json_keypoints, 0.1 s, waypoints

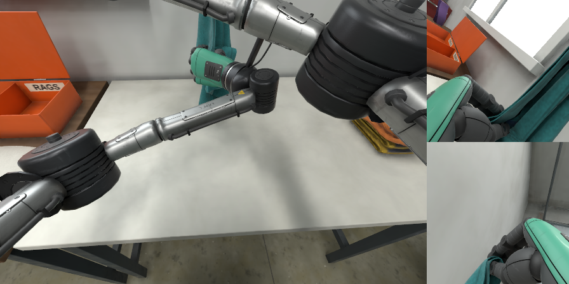R 655 -31 479, 65 -74 -14, 9 -11 99, 0, tips 16 39 125, 21 53 126, 4 49 126, -13 47 121, -27 49 110. L 660 -25 233, 98 -4 -17, -6 -99 -13, 1, tips 15 -35 125, 21 -51 126, 4 -51 126, -13 -47 122, -28 -49 109. Base. Head -4 36. Camera 176 -6 422, 67 -6 -74, -7 -100 1
{"right": {"points": [576.1, 57.7, 496.3, 653.8, -30.3, 469.5, 655.5, -32.6, 489.3], "thumb": [16.0, 39.2, 124.9], "index": [21.5, 53.1, 126.4], "middle": [4.2, 48.9, 126.0], "ring": [-12.8, 46.8, 121.4], "little": [-27.1, 48.8, 109.6]}, "left": {"points": [541.5, -20.6, 253.9, 659.0, -35.3, 231.8, 660.3, -14.7, 234.5], "thumb": [15.3, -34.8, 125.4], "index": [21.4, -50.6, 125.7], "middle": [3.8, -50.5, 126.4], "ring": [-13.0, -47.1, 121.8], "little": [-27.9, -49.1, 109.5]}, "base": [0.0, 0.0, 0.000], "head": [-0.068, 0.630]}

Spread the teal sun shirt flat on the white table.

{"right": {"points": [575.0, 57.1, 497.3, 653.2, -30.2, 469.6, 655.1, -32.5, 489.4], "thumb": [17.4, 64.4, 114.2], "index": [19.7, 37.3, 120.0], "middle": [4.8, 42.9, 122.5], "little": [-27.1, 49.6, 109.5]}, "left": {"points": [541.5, -18.7, 253.9, 658.8, -35.0, 232.0, 660.3, -15.2, 234.6], "thumb": [17.2, -61.6, 114.5], "index": [19.5, -35.9, 119.9], "middle": [4.5, -43.0, 122.3], "ring": [-12.9, -46.4, 121.7], "little": [-27.7, -49.4, 109.5]}, "base": [-0.2, 0.6, 0.001], "head": [-0.073, 0.641]}
